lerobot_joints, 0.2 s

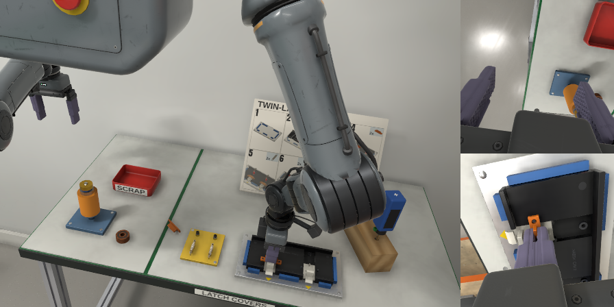R joints -27 29 -9 87 -32 -49 -42, 190 -346 847, 0 0 -100, 100 0 0, 3. L joints -10 -5 14 110 4 -100 -18, 360 308 1049, 0 -6 -100, -1 -100 6, 94. Torso joints 725. Base. Camera -504 -308 1614, 82 11 -56, 19 -98 8
{"right_j1.pos": -27.0, "right_j2.pos": 29.0, "right_j3.pos": -9.2, "right_j4.pos": 87.1, "right_j5.pos": -32.4, "right_j6.pos": -48.8, "right_j7.pos": -42.0, "right_grip.pos": 3, "left_j1.pos": -9.9, "left_j2.pos": -5.1, "left_j3.pos": 13.8, "left_j4.pos": 110.1, "left_j5.pos": 3.7, "left_j6.pos": -100.0, "left_j7.pos": -18.5, "left_grip.pos": 100, "t1.pos": 725.5, "forward.pos": 0.0, "left.pos": 0.0, "turn_left.pos": 0.0}

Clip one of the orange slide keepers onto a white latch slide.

{"right_j1.pos": -26.3, "right_j2.pos": 28.8, "right_j3.pos": -10.0, "right_j4.pos": 85.6, "right_j5.pos": -31.4, "right_j6.pos": -48.1, "right_j7.pos": -42.7, "right_grip.pos": 0, "left_j1.pos": -9.9, "left_j2.pos": -5.1, "left_j3.pos": 13.8, "left_j4.pos": 110.1, "left_j5.pos": 3.7, "left_j6.pos": -100.0, "left_j7.pos": -18.5, "left_grip.pos": 100, "t1.pos": 725.4, "forward.pos": 0.0, "left.pos": -0.1, "turn_left.pos": 0.0}
